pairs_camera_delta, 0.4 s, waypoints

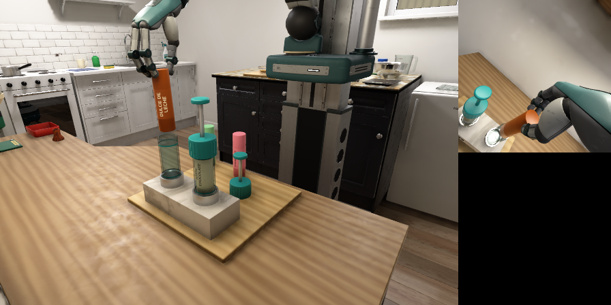R -136 -164 531, 2 92 38, -66 30 -69, 26, tips 16 25 124, 24 65 125, 6 67 125. Base. Camera 365, -2 -92 -38

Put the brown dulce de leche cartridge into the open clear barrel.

position x=+3 y=+62 z=+23 rotation rx=+0.3 ry=-2.6 rz=+0.7 grip=-14 thumb thumb_x=+2 thumb_y=+27 thumb_z=-9 index index_x=-2 index_y=-12 index_z=-4 middle middle_x=+0 middle_y=-15 middle_z=-6 | base forward=+0 left=+0 turn_left=+0.0
